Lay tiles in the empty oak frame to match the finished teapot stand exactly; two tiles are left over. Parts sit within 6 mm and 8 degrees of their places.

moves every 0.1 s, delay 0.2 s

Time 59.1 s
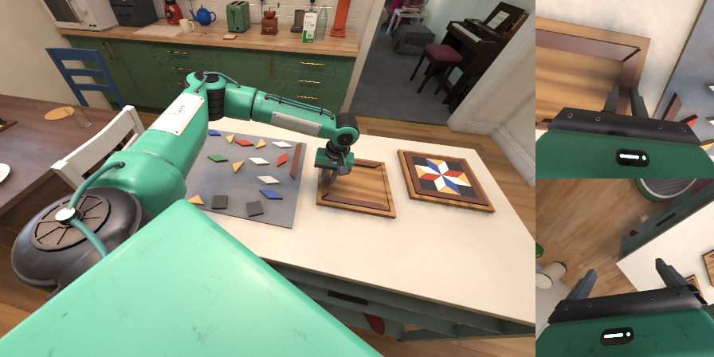C549 R653570239499600501421499562110e626509149 L553638361500600500403500525022e461564371 E538549

L499502500
hold
hold
hold
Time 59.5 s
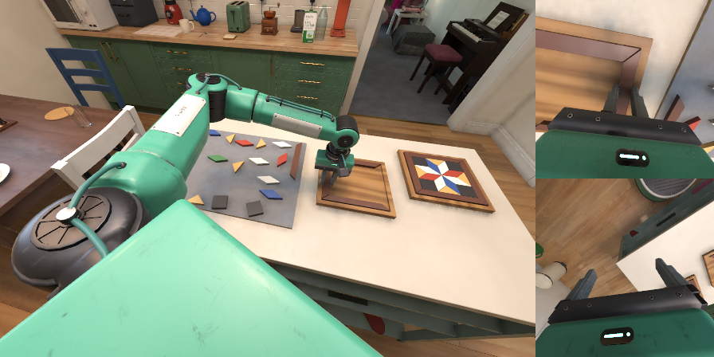C549 R653570239499600501421499562110e626509149 L553639361500600500403500525022e462565371 E538549

L498499500
L498500500
hold
L498500500500500500510
L498500500500500500507
hold
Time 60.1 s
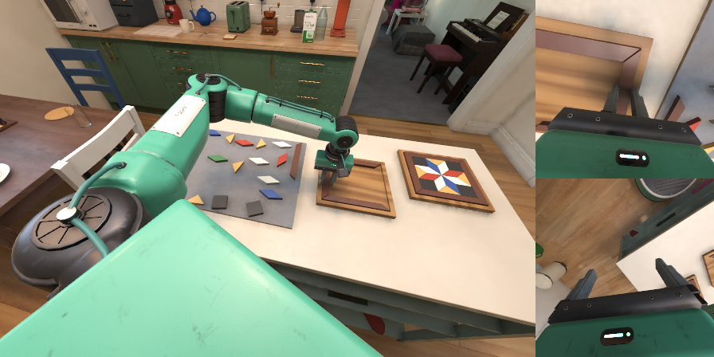C549 R653570239499600501421499562110e626509149 L553640361500600500403500525022e462565371 E538549

hold
hold
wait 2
L499493499
L498487501500500500504
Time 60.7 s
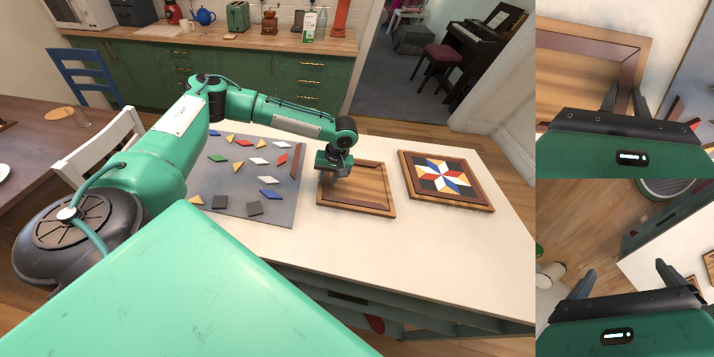C549 R653570239499600501421499562110e626509149 L553640361500600500403500525029e462565371 E538549

L491481508e492488501
L483479517
L474483528
L467490535
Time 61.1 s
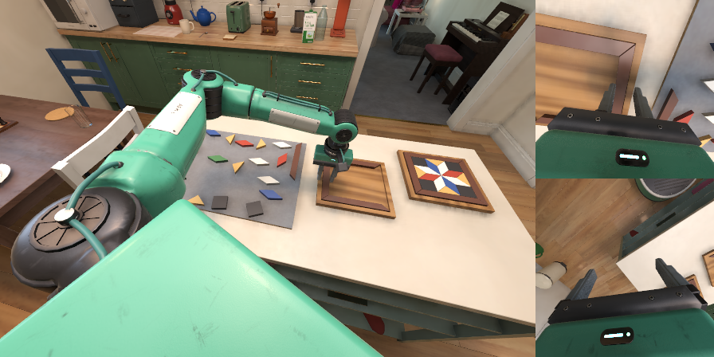C549 R653571239499600501421499562110e626510149 L551636362500600500403500525033e460563371 E538549

L464496538
L466501537e472500498
L471506531e479501498
L478508523e485502498
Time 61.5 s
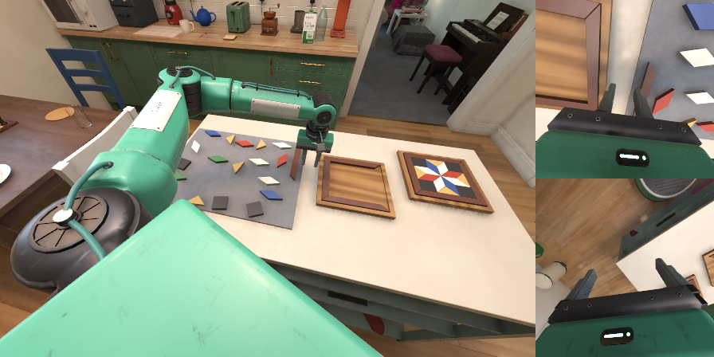C549 R653571239499600501421499562110e627510149 L537632379500600500403500525033e447561371 E538549

L485508515e492504499
L491507509e498501500
L496505503e501503500
Le501500500
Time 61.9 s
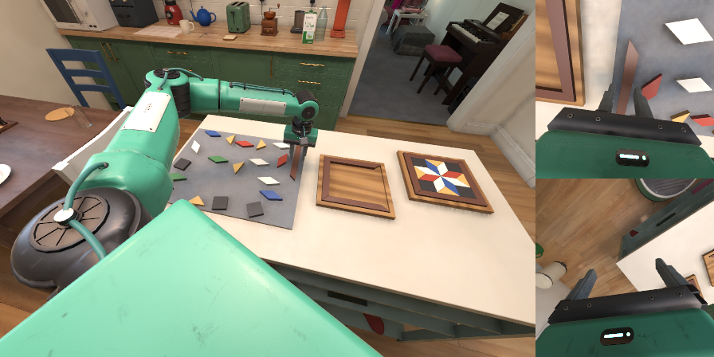C549 R653571239499600501421499562110e627509149 L529635388500600500403500525033e439561370 E538549

hold
hold
hold
hold
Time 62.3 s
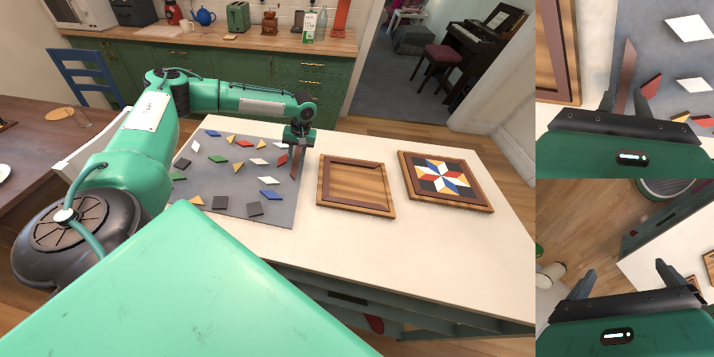C549 R653571239499600501421499562110e627510149 L529636389500600500403500525033e439562370 E538549

hold
L500499499
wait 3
L500506500
L500513500
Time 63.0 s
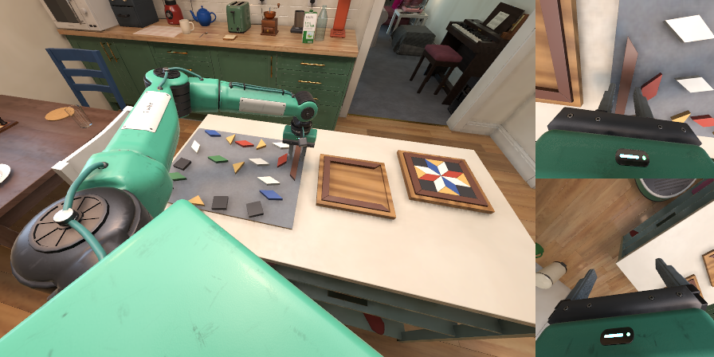C549 R653571239499600501421499562110e627510149 L529636388500600500403500525033e439561370 E538549

L500514500
L499511500
L498507499
hold
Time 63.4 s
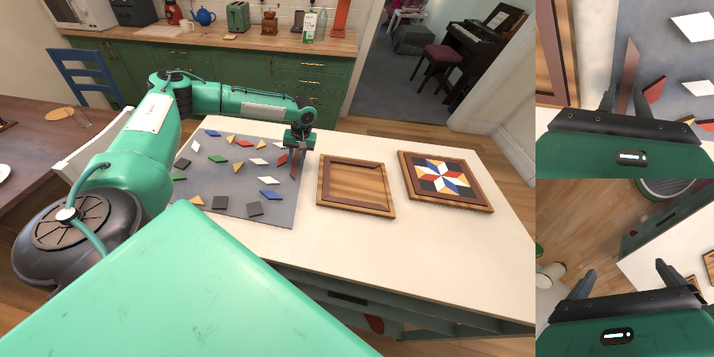C549 R653571239499600501421499562110e627510149 L529640389500600500403500525033e440564370 E538549

L499500499
L500499500500500500467
hold
hold
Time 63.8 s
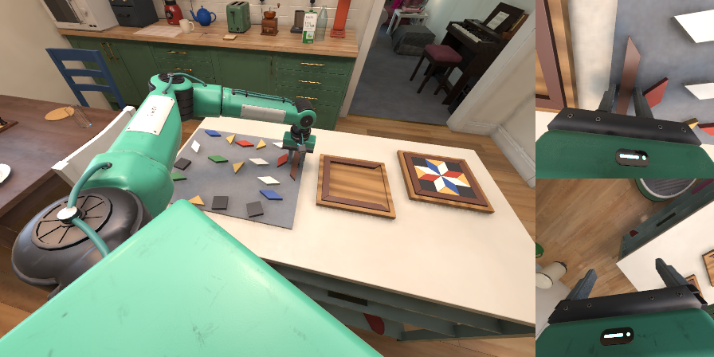C549 R653571239499600501421499562110e627510149 L529642388500600500403500525033e440564370 E538549

L499499499
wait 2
L499489499
L500478499
L508473495
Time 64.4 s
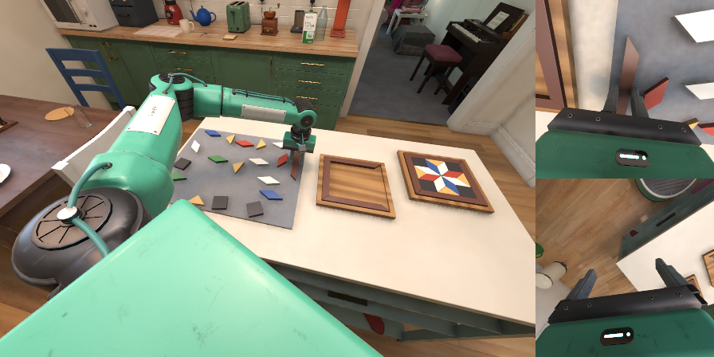C549 R653571239499600501421499562110e627510149 L529642388500600500403500525022e440564370 E538549

L519474490
L530480485
L539486481e538493503
L544493478
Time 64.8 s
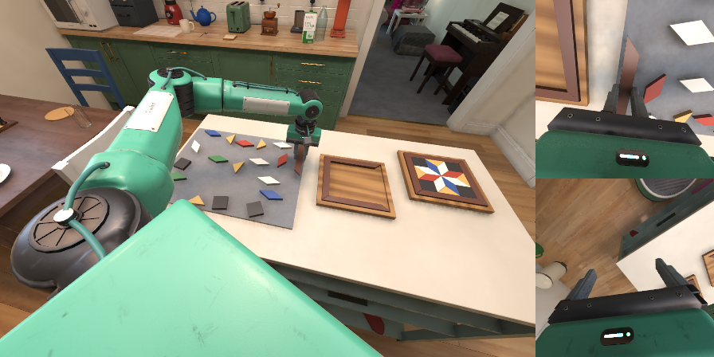C549 R653571239499600501421499562110e627510149 L533633386500600500403500525022e442561371 E538549

L547495477
L548498476
L548499476e549500494
L547499476
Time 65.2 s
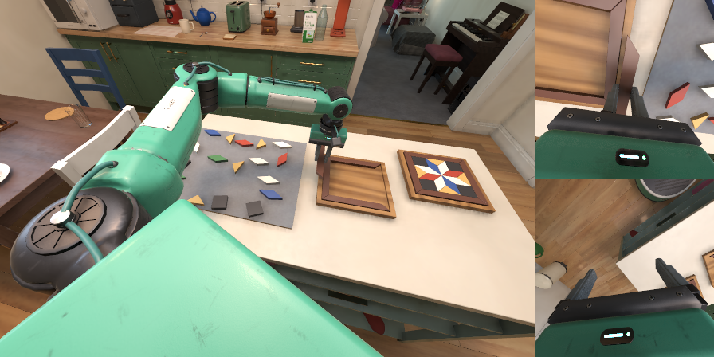C549 R653570239499600500421499562110e626509149 L552628377500600500403500525022e459559371 E538549

L548498476
L548499476
L547500477501499499500
L545503478e547504480
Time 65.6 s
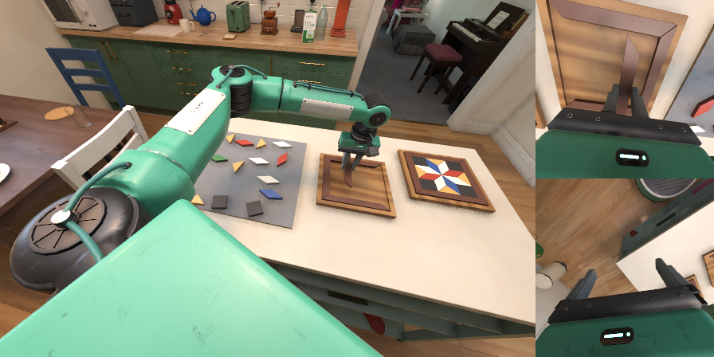C549 R653570239499600501421499562110e626509149 L573628367499600499403500525022e481560367 E538549

L540505480e544504479
L533508483e537507480
L524512487500500499500e529510483
L515512492
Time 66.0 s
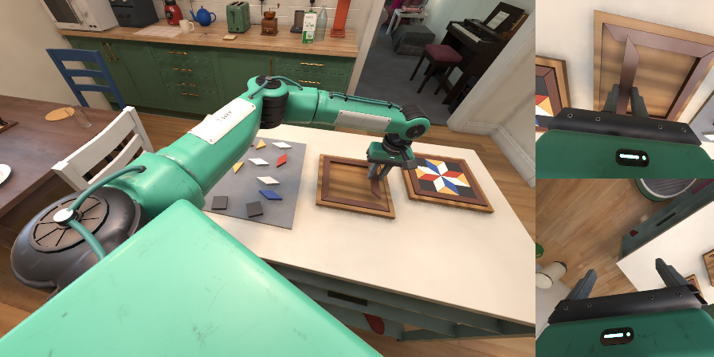C549 R653571239499600501421499562110e626510149 L593631357500600500403500524022e500563359 E538549

L507511496
L503506498
hold
hold
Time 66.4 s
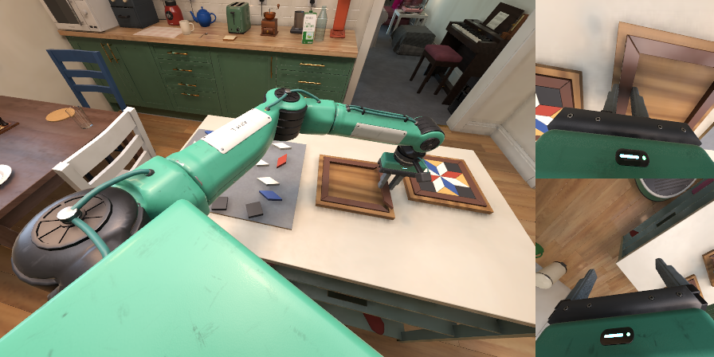C549 R653572239499600501421499562110e626510149 L601637353500600500403500524022e508567354 E538549

hold
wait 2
L497498501
hold
hold
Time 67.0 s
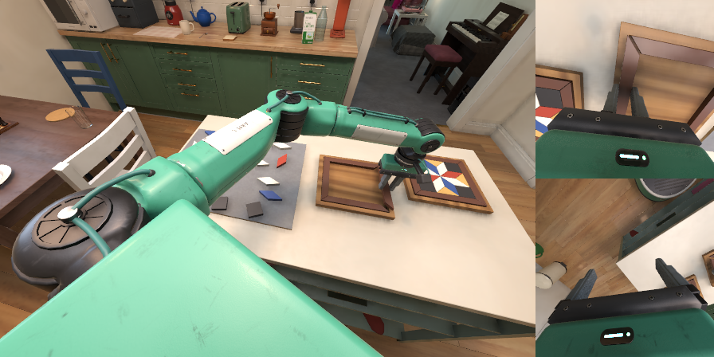C549 R653572239499600501421499562110e626510149 L602637353500600500403500524022e509567353 E538549

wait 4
L498500499
L499502499
L499503500
L499503500
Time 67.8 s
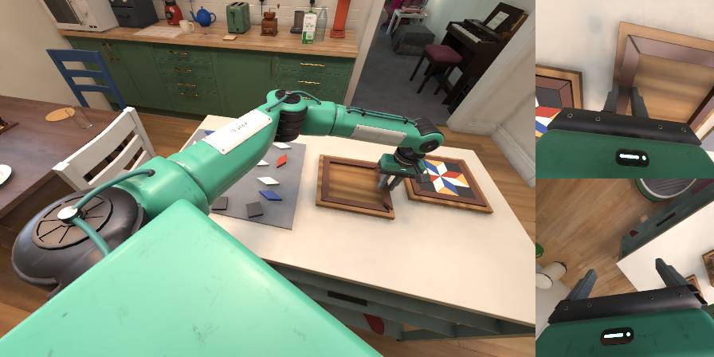C549 R653572239499600501421499562110e626510149 L601638353500600500403500524022e508567354 E538549

L498502500
L497501500
L496501500
L497503500
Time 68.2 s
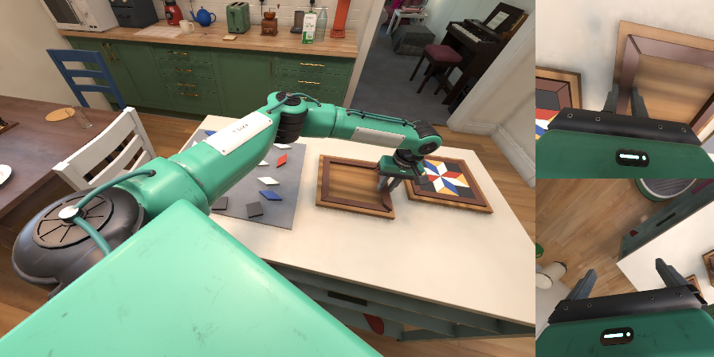C549 R653572239499600501421499562110e626510149 L601639353500600500403500524022e509568353 E538549

L498503500
hold
hold
hold
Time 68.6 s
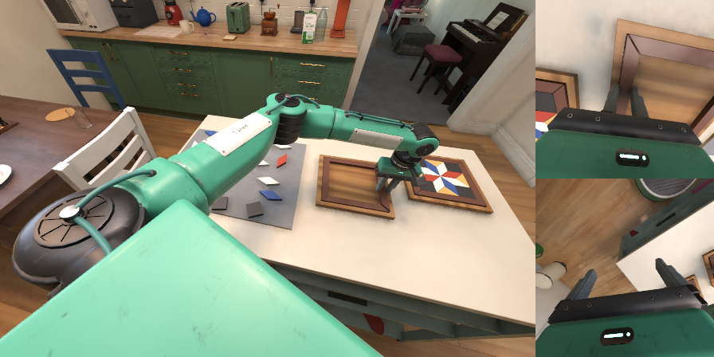C549 R653572239499600501421499562110e626510149 L601641353500600500403500524022e508569354 E538549

L500500499
L501501499
hold
L500500499500500500510
L500500499500500500507
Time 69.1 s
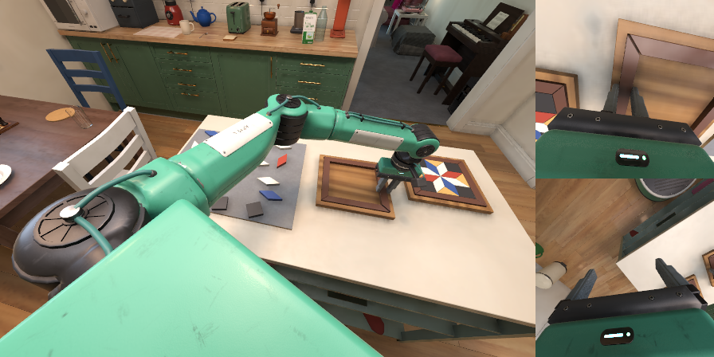C549 R653572239499600501421499562110e626510149 L601641353500600500403500524022e509569353 E538549

hold
hold
hold
hold
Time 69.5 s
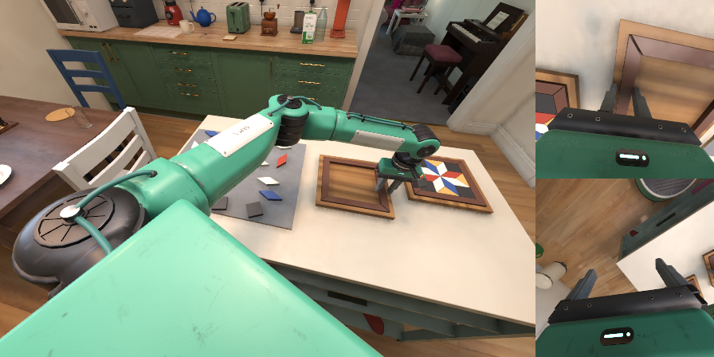C549 R653572239499600501421499562110e626510149 L602642353500600500403500524029e509570353 E538549

L499493500
L497486500500500500530
L488480499500499500500
L477478498e481486514
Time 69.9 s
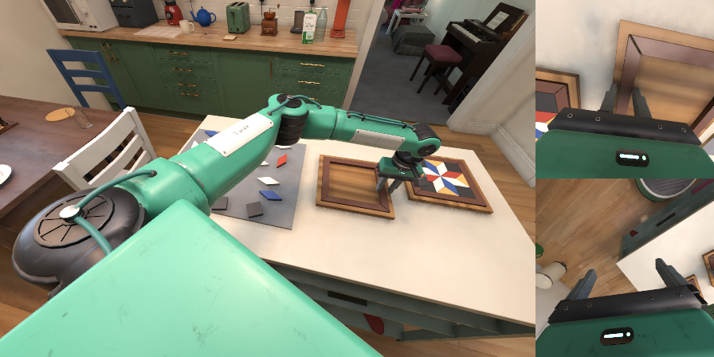C549 R653572239499600501421499562110e626510149 L602640353500600500403500524029e509569353 E538549

L465482497500498500500e468486519
L456488497500497500500e460491521
L449493496499497500500e456494520
L446497495499498500500
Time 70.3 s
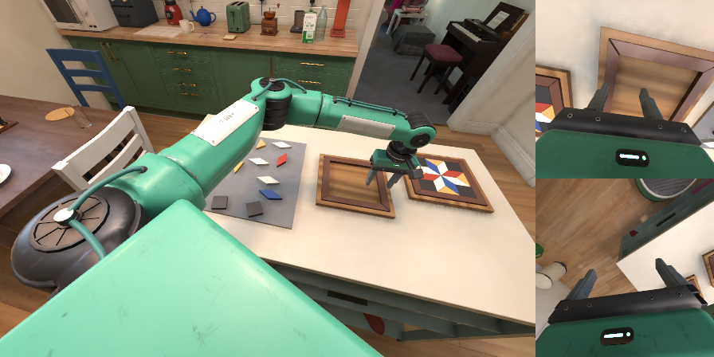C549 R652571239499600501421499562110e626510149 L590631352500600500402500521059e500563359 E538549

L445498495500498500500
L443501494500497501500
L444499495499497501500
L443500496499497500500e451498507
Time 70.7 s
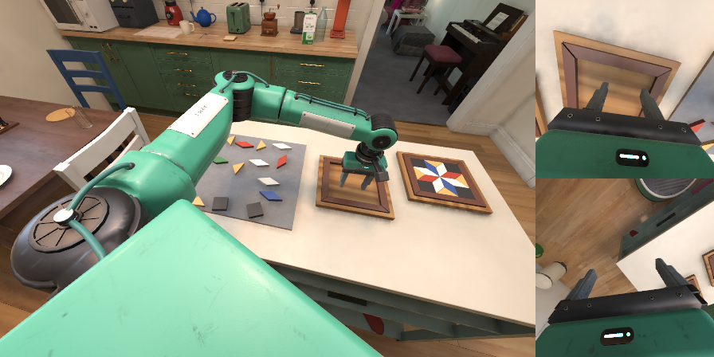C549 R653572239499600501421499562110e627510149 L568632350501600500402500518059e479562368 E538549

L443500495e449495505
L444500495500498501500
L444499495499497501500
L444499496499497501500
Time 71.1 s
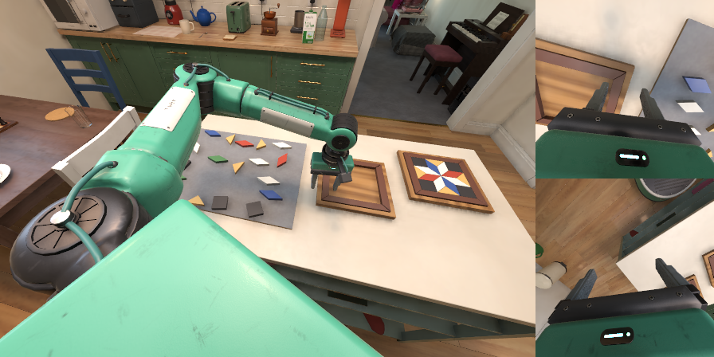C549 R653570239499600501421499562110e627509149 L544630349501600500401501514059e457558371 E538549

L444500496500497501500
L444500495e447497489
L445500495499498500500
L445500495500497500500
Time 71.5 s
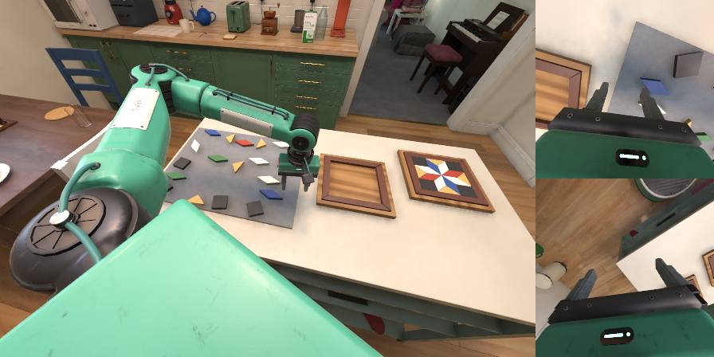C549 R653570239499600501421499562110e627510149 L520630347500600500400500510059e433559369 E538549

L444500495500497501500
L445500495500498501500
L445500495499498500500
L445501495500497500500
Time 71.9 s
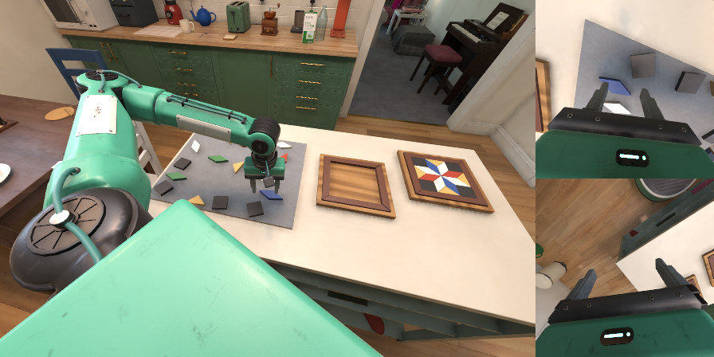C549 R653571239499600501421499562110e627510149 L496630345500600500400500506059e408559360 E538549

L448502495500497501500
L453504496500498501500
L462507497500498501500
L471509497500497500500
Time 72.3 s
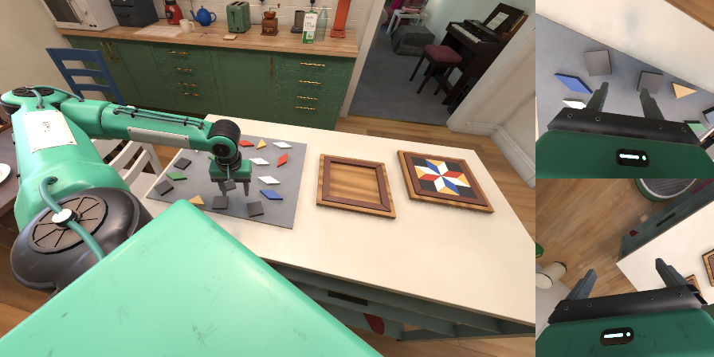C549 R653571239499600501421499562110e627510150 L473631344500600500400500502059e383560343 E538549

L481509498
L488508498500499501500
L494505499
hold
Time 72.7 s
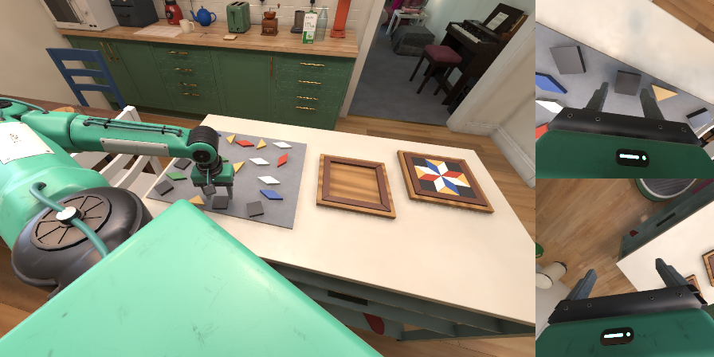C549 R653571239499600501421499562110e627510150 L462635343501600500400501499059e372559330 E538549

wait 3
L500499499
L501499499
hold
hold
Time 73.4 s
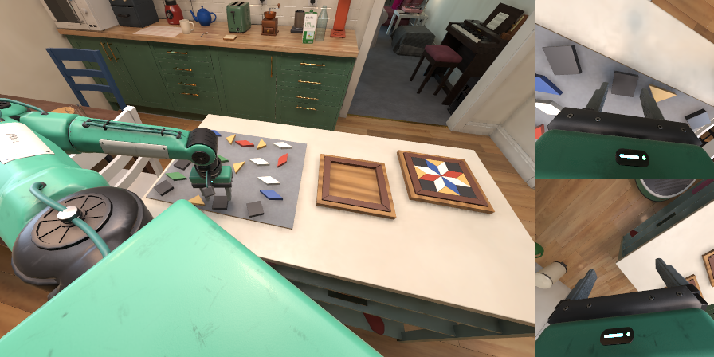C549 R653571239499600501421499562110e627510150 L461636343500600500400500499059e371559329 E538549

hold
L500506500500501499500
L500512501500502499500
L499513500
L499510499
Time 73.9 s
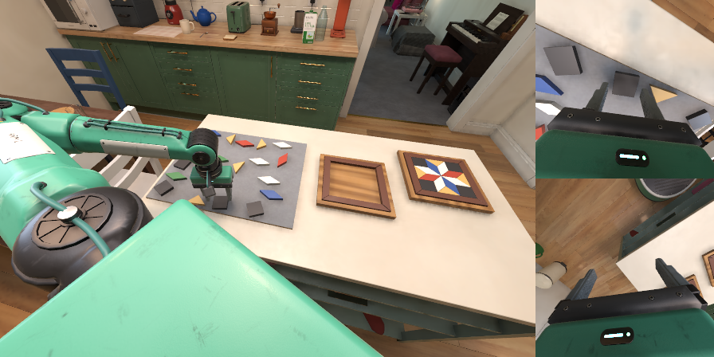C549 R653571239499600501421499562110e627510150 L461636343500600500400500499059e372559329 E538549

L499506499
hold
L500500499
L500500499500500500460
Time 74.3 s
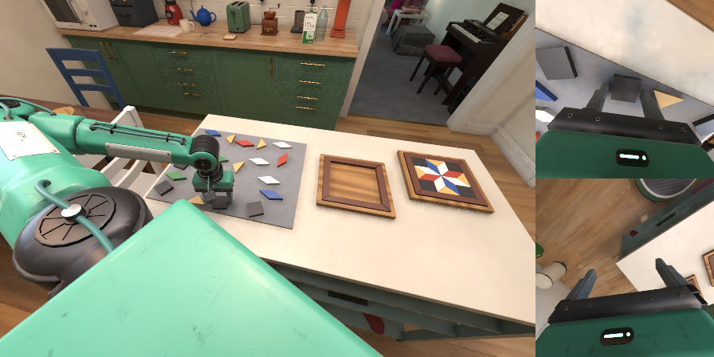C549 R653571239499600501421499562110e627510150 L461642343500600500400500501059e373559331 E538549

L500499500500500500460
L499499500500500500460
L500500499500500500490
L500499499500500500490
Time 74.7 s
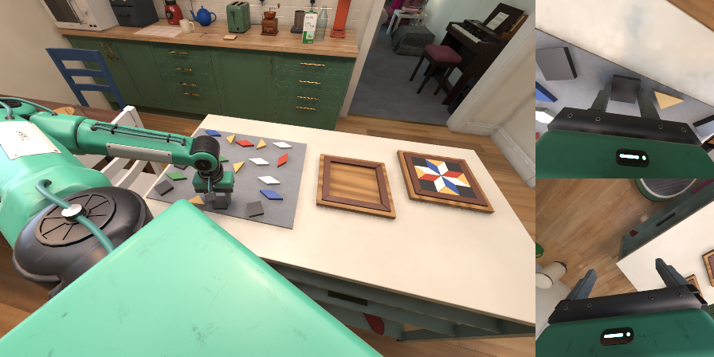C549 R653571239499600501421499562110e627510150 L461642343500600499400500501048e373559331 E538549

L500499499500500500490
hold
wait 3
L499488499
L501478499
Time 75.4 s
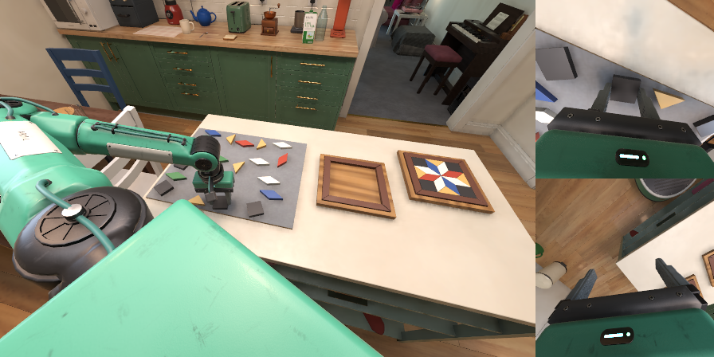C549 R653571239499600501421499562110e627510150 L461642343500600499400500501048e373560331 E538549

L509474500500501500500
L520476502500502500500
L532482503500503500500
L542488504500503500500
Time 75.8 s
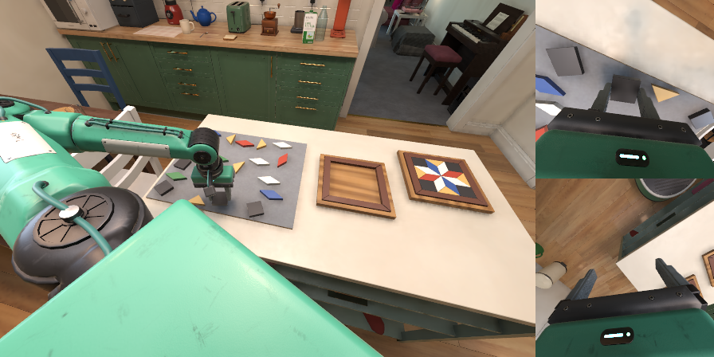C549 R653571239499600501421499562110e627510150 L462636343500600499400500501048e373559331 E538549

L547494505500503500500e547497547
L550497505500503500500e551496544
L551497504501503500500e555496541
L551499503500503499500e555498534
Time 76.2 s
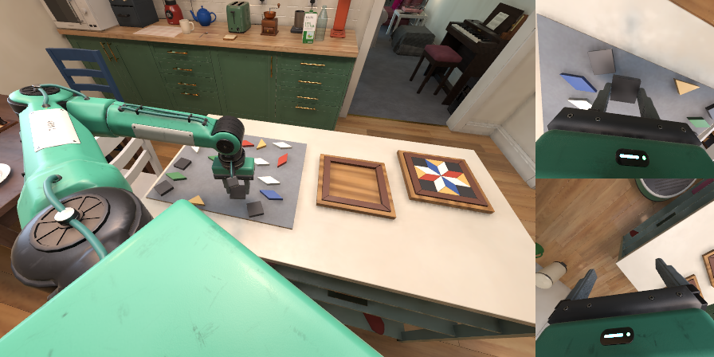C549 R653571239499600500421499562110e627510150 L480630345500600499400500506048e388560347 E538549

L551499505500503499500
L552499505500503499500
L551499504
L552499505501503499500
